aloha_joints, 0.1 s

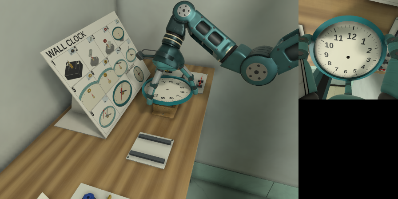R joints -41 36 84 43 -109 113, 398 369 937, 0 0 -100, 59 -81 0, 148, tips 0 -93 147, 81 47 147, -81 47 147. Torso joints 688. Base. Camera -207 576 1354, 79 -19 -58, -24 -97 -2
[-0.713, 0.633, 1.458, 0.749, -1.906, 1.980, 1.00, 0.000, -0.093, 0.147, 0.081, 0.047, 0.147, -0.081, 0.047, 0.147, 0.688, 0.000, 0.000, 0.000]

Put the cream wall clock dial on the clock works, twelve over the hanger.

[-0.713, 0.626, 1.456, 0.747, -1.901, 1.975, 1.00, 0.000, -0.084, 0.150, 0.069, 0.038, 0.153, -0.068, 0.038, 0.153, 0.688, 0.000, 0.000, 0.000]
